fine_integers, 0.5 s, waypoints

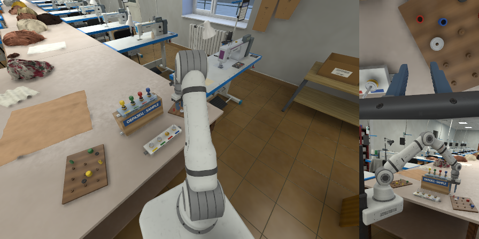R 627 -217 105, -1 0 -100, 30 -95 0, 36. Base. Camera -5 113 730, 61 -32 -73, -46 -89 0
62738,-21716,10525,-31022,-4767,115,3563,0,0,0

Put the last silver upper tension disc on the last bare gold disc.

66047,-24815,6383,-31068,-4761,41,3563,24,0,0
